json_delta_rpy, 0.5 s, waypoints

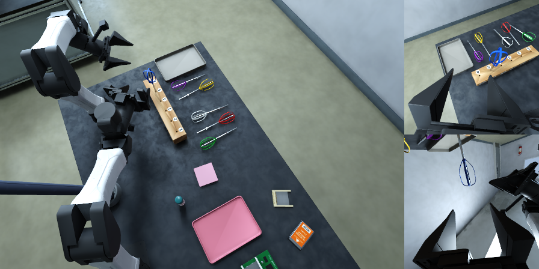R 241 270 215, 48 88 -3, -88 48 1, 75. L 243 452 211, 76 -17 -62, -38 -89 -23, 75. Camera 327 -227 851, 10 37 -92, 95 -32 -2

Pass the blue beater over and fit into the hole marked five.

{"done": true}
